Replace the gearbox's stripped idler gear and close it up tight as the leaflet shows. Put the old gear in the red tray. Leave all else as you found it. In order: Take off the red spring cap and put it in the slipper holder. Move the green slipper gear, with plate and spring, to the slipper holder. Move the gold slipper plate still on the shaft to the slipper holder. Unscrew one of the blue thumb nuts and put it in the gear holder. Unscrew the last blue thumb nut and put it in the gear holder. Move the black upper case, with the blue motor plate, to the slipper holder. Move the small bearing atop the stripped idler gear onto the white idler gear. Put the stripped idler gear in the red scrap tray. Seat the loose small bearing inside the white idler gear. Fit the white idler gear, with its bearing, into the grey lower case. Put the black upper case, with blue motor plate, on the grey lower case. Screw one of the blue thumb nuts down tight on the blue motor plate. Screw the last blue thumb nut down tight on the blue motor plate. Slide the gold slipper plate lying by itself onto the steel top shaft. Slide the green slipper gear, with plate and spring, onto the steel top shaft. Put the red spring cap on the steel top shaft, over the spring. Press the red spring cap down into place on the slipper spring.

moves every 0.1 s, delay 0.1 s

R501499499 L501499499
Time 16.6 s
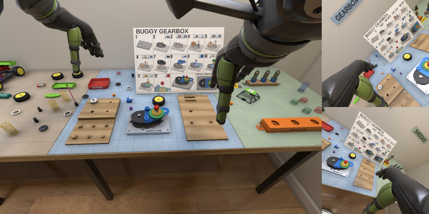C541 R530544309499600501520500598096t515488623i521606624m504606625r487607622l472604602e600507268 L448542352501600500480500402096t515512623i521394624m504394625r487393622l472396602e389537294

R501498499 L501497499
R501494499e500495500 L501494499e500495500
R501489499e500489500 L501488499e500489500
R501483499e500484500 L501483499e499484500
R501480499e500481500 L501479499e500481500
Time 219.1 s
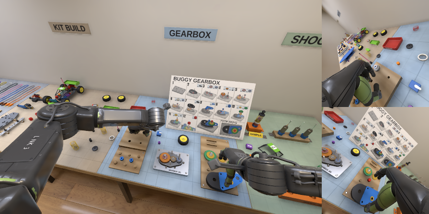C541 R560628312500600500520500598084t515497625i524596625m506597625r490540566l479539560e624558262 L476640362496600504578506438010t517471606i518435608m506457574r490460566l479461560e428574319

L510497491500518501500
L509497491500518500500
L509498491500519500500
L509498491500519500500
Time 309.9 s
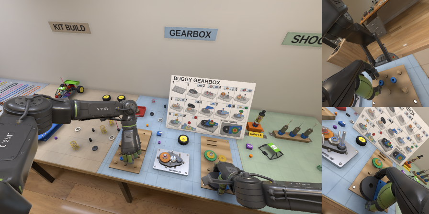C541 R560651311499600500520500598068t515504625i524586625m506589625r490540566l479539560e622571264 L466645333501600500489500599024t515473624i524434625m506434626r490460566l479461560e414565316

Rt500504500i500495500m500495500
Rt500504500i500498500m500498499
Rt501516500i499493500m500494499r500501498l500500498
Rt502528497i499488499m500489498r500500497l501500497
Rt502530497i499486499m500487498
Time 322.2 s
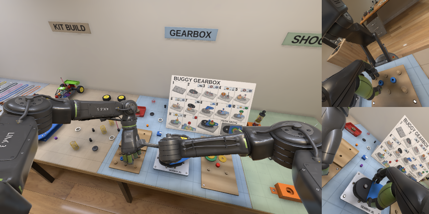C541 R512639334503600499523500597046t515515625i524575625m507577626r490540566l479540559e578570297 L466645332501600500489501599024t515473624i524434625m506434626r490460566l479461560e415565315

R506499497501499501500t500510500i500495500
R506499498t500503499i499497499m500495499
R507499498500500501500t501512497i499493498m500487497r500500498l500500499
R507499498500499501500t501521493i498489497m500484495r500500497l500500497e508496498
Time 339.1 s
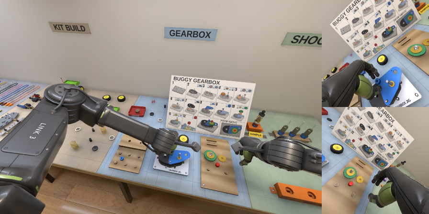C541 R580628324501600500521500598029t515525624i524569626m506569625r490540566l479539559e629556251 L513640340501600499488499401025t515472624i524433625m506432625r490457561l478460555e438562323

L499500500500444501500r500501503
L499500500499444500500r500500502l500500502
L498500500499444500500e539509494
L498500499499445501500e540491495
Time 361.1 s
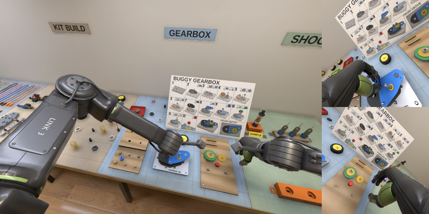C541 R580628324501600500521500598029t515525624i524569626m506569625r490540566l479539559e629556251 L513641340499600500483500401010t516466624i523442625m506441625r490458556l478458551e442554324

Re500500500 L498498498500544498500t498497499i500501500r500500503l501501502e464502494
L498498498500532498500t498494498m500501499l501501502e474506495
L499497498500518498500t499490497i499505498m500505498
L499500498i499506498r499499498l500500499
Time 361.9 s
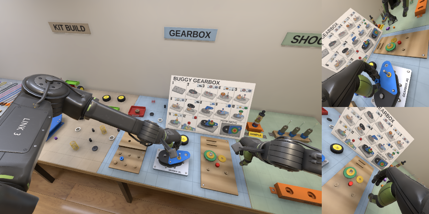C541 R580628324501600500521500598029t515525624i524569626m506569625r490540566l479539559e629556251 L512641340500600501424500435010t514465624i524441625m507439626r490457557l478459552e427553321

L500499498t501494498m499503499
L500500497
hold
Lr500500501
Lt502492497i499505498m500504498
Lt502490497i499506498m500505498r500501500
Lt501495499i500503499m500503499r500500499
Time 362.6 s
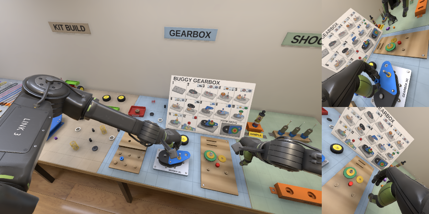C541 R580628324501600500521500598029t515525624i524569626m506569625r490540566l479539559e630556251 L513642339500600501424500435009t514465623i523441625m506439625r490457557l478458551e428553321

Lt500501500i500499500m500500501
L500499498499493500500t500502500i500497500m500497500
L500499499499482500500t500504500i500495500m500495500
L500500499499469501500t500505500i500495500m500495500
L500499501500456501500t500503500m500497500
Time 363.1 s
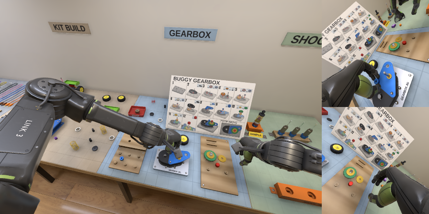C541 R580628324501600500521500598029t515525624i524569626m506569625r490540566l479539559e630556251 L513642339500600499437499422017t514468624i524437625m506435626r490457556l478458551e428555321

L500499501500447500500t501502500i500498500r500502503l500500502
L499499501500445500500t501502500r500502506l500501503
L499500501500444501500t501502501i500499500r500500505l501503504
L499499501499444501500m501500500r500501503l501502505
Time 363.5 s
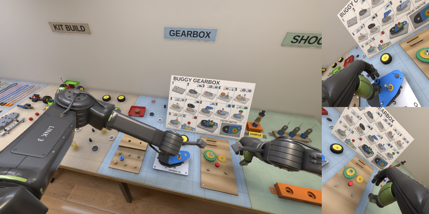C541 R580628324501600500521500598029t515525624i524569626m506569625r490540566l479539559e629556251 L513641340500600499508499400022t515471624i524435625m506433626r490459560l478459554e440565323

L498499501499444501500r500500502l500500503
L498500500499444501500r500500502l500500503e539514494
L498501499499445501500r500500502e540498495
L498499499500445500500r500500502e538487496
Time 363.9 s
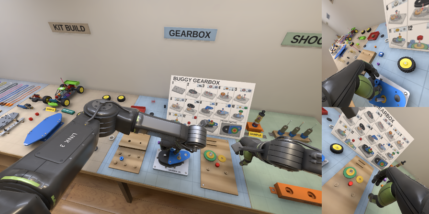C541 R580628324501600500521500598029t515525624i524569626m506569625r490540566l479539559e629556251 L512642340500600498579499438024t515472625i524434625m507433626r490459563l478461558e457572321

L499498501500444500500l500500501e531489494
L499498501500444500500r500501501
L498499500500445500500r500501501
L497499499499445500500
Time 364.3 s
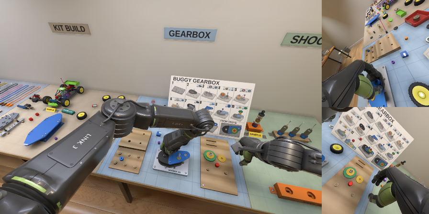C541 R580629324501600500521500598029t515525624i524569626m506569625r490540566l479539559e629557251 L512642340500600500599500516024t515472625i524434625m507433626r490460565l478461559e470570319

L498498499499445500500
L499499500500445500500
L499499499500445500500
L498499499500444499500
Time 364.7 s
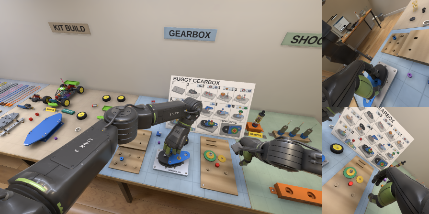C541 R580629324501600500521500598029t515525624i524569626m506569625r490540566l479539559e629557251 L512642340500600500556500583024t515472625i524434625m507433626r490460566l478461559e471575317

L497498499500451499500
L497498499500462500500
L499499498500475500500
L500499498500489499500
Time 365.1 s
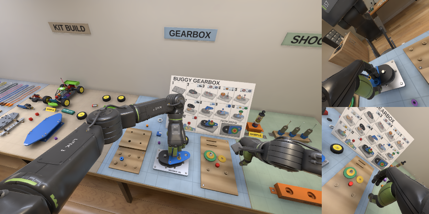C541 R580629324501600500521500598029t515525624i524569626m506569625r490540566l479539559e630557251 L512642339500600500491500600024t515472625i524434625m507433626r490460566l478461559e457579319

hold
hold
hold
hold
L498499500
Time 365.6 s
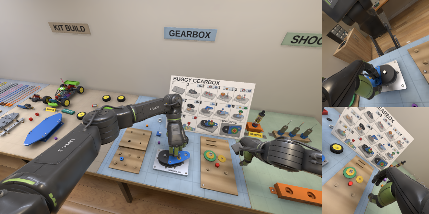C541 R580629324500600500521500598029t515525624i524569626m506569625r490540566l479539559e629557251 L512642339501600500489500599024t515472625i524434625m507433626r490460566l478461559e456579320

L497499500
hold
L498499500
hold
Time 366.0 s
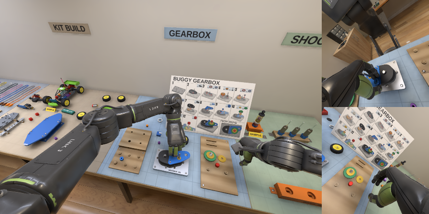C541 R580629324501600500521500598029t515525624i524569626m506569625r490540566l479539559e629557251 L512642340501600500489500599024t515472625i524434625m507433626r490460566l478461559e456579320

hold
L500498498t500494500i500504500m500506500
L501497497500501501500
Lt500495500i500504500m500506500
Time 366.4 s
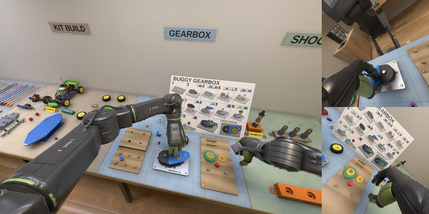C541 R580629324501600500521500598029t515525624i524569626m506569625r490540566l479539559e629557251 L512641340500600500489500599018t515470625i524436625m507436626r490460566l478461559e456579320

L499499499500503500500t500498499i500501500m500502499
L498499500500512500500t500493498i500503499m499504498r500500499l501500499
L498499500500524500500t501491497i499504499m499505498r500500497l501500497
L499499499501538500500t501494498i500502499m500504498
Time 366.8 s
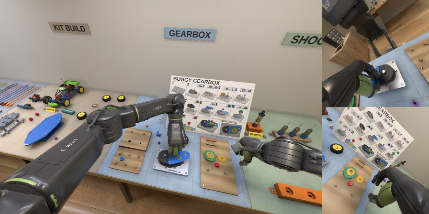C541 R580629324501600500521500598029t515525624i524569626m506569625r490540566l479539559e629557251 L512641340500600500502500600011t515465624i524439625m506439625r490460565l479461559e459579319

L499499499501550500500t500494498i500502499m500504498r500500497l501500497
L498499499501555501500t500492498i500503499m500505498r500500497
L498499499501555501500t499491497i499503499l500500498
L498499499501555500500t500490497m500505498r500500497l500500498
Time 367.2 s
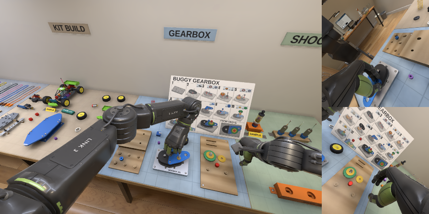C541 R580629324500600500521500598029t515525624i524569626m506569625r490540566l479539559e629557251 L512641340500600500575500566010t516465624i524441624m506440625r490460561l479461555e471574318

L497499499500555500500l500500498
L497499499501555500500t500488496i499503499m500506498r500499497l500499498
L498499499501555500500t500485495i499504499l500499498
L498499499500555500500m500506498
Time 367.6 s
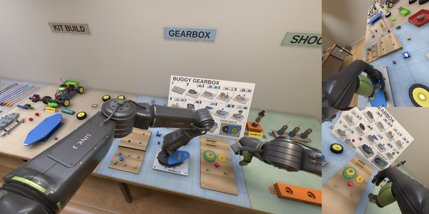C541 R580629324501600500521500598029t515525624i524569626m506569625r490540566l479539559e629557251 L512641340501600501600499500009t516465624i523441624m506441625r490460558l479460553e470570319

L498499499500555500500i500504499r499499499l500499499
L498499499501555500500m500506497
L498499499501555500500
L499499499500555500500t499484495r500498499l500499499
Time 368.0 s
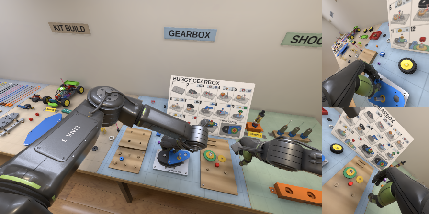C541 R580629324500600500521500598029t515525624i524569626m506569625r490540566l479539559e629557251 L512641340500600500568500427009t516465624i523442624m506441625r490459557l478459551e461562322

L499498499500555499500e460489504
L499498499500554499500
L499498499500554499500t499486495
L499498498500555499500t498488496m500506498
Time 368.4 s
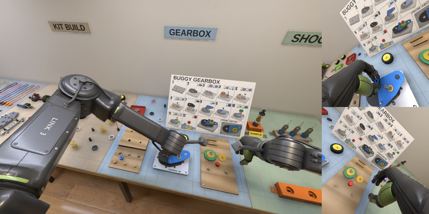C541 R580627324501600500521500598029t515525624i524569626m506569625r490540566l479539559e629556251 L513640340499600500494500400009t516464624i524441624m506440625r490457556l478458551e446555324

L499498498500553498500t498489496i499504499m500506498e463488495
L500498498500544498500t498490497m500506498e469497495
L500498498500532498500t499492497i499504499e476506495
Re500500502 L500498498500517498500t499493498i499503499m500505498
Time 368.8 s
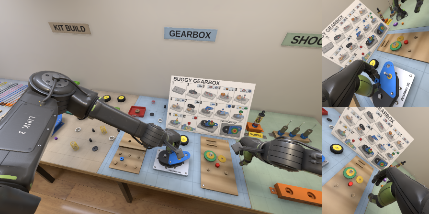C541 R580629324501600500521500598029t515525624i524569626m506569625r490540566l479539559e630556251 L512642339499600500431499428009t514464624i524441625m506440626r490457556l478458551e432551322

L500497498500506498500t499497499i499500500m500502499
L501498498500501499500t499496498i500501499m500503498l500500501
Lt500495498i500502499m500505497
L500498498
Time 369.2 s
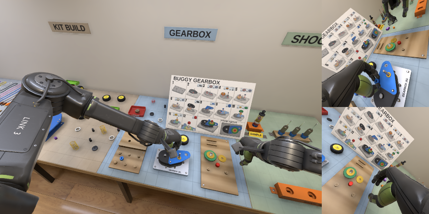C541 R580628324501600500521500598029t515525624i524569626m506569625r490540566l479539559e629556251 L512641339500600500424500435010t514465623i523441624m506439625r490457556l478458551e428552321

hold
Lt500498500i500501500m500501500
L500498498499497500500t500501500i500499500m500499500
L500498499499487500500t500504500i500497500m500497500
L501499499500476500500t500505500i500496500m500496500
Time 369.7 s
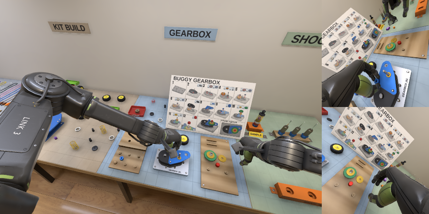C541 R580628324501600500521500598029t515525624i524569626m506569625r490540566l479539559e629556251 L512641339500600500425500434011t513465624i524440625m506438626r490457556l478458551e428552321

L500499500500462500500
L499499502499451500500i500499500m500498500
L499499502499445500500t501502500i500499500r500500503l500500502e538517505
L499500501500444501500t501502501i500498501r500501504l501502505
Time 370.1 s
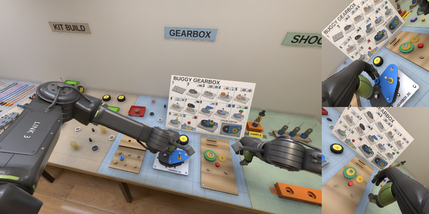C541 R580628324501600500521500598029t515525624i524569626m506569625r490540566l479539559e630556251 L513641340501600499468499405020t513470624i524436625m506434626r490457556l478458551e434560322

L499499501500444501500t501502501r500502507l501504504
L499500500499444501500m501500500l501502504
L498500500499444501500t501501500r500500503l501501504
L498500500499444501500r500500502l500499503e537515493
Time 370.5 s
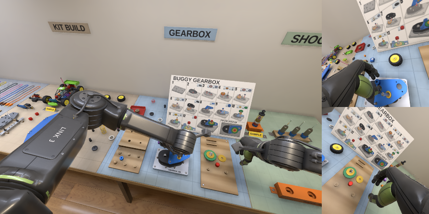C541 R580628324501600500521500598029t515525624i524569626m506569625r490540566l479539559e629556251 L513641340501600500556499417023t514472625i524434626m506434625r490459563l478461557e455569322

L498500499499444501500r500500502l500500502e537498494
L498500499500444500500e534490494
L499498500500444500500r500501501
L499498500500445500500r500501501
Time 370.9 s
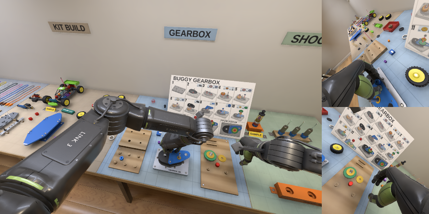C541 R580628324501600500521500598029t515525624i524569626m506569625r490540566l479539559e629556251 L512641340500600500597500476024t515473624i524434626m507434625r490459565l478461560e466569320

L498500500499445500500
L498498500500445500500
L498498500500445500500
L498499500500445500500
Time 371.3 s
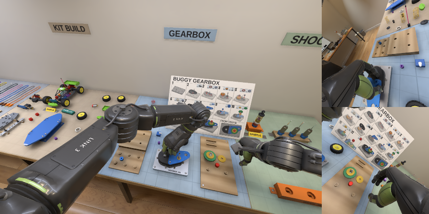C541 R580629324501600500521500598029t515525624i524569626m506569625r490540566l479539559e629556251 L512641340500600500578500563024t515473624i524434626m507434625r490460566l478461560e472575317

L498499499500445499500e479504506
L498498499500447499500
L498498499499456500500
L498498498499468500500
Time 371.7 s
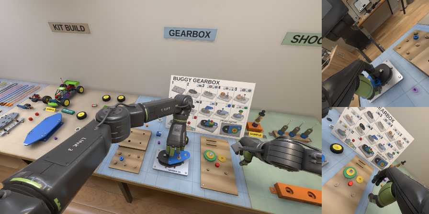C541 R580628324501600500521500598029t515525624i524569626m506569625r490540566l479539559e629556251 L512641340499600500511500599024t515473624i524434626m507434625r490460566l478461560e461577320

L499499498500483499500
hold
hold
hold
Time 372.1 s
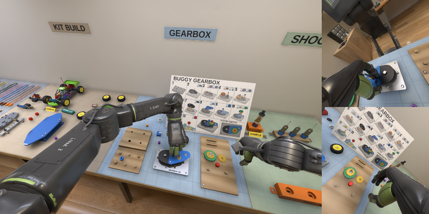C541 R580628324501600500521500598029t515525624i524569626m506569625r490540566l479539559e629556251 L513641339500600500488500599024t515473624i524434626m507434625r490460566l478461560e456578320

L498499500501501500500t500495500i500505500m500505500
L497499501501502500500
Lt500495500i500506500m500506500
L498499499500503500500t500499500i500501500m500501500
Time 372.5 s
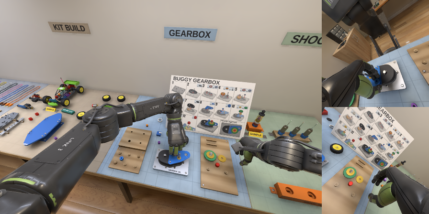C541 R580628324501600500521500598029t515525624i524569626m506569625r490540566l479539559e629556251 L512641340500600500490500599017t515469624i524438626m507437626r490460566l478461560e456578320

L499499499500512500500t500495498i499503499m499504498r500500499l501500499
L499499500501524500500t501486495i499507497m499507496r500500497l501500497
L499499500501539501500t502479492i498511496m499511495
L498499500501550501500t501487495i499507497m500508496r500500497l501500497
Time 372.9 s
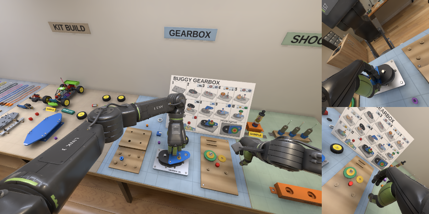C541 R580628324501600500521500598029t515525624i524569626m506569625r490540566l479539559e629556251 L512641340500600500508499600010t516465623i523441625m506439625r490460565l479461558e461577320

L498499500501554500500t501488496i499506498m500508497r500500497l501499497
L497499500501555500500r500500497
L497499500501555501500t501487495r500500497l500500498
L497500500501555501500t501483494i499507498m500509496r500499497l500500498
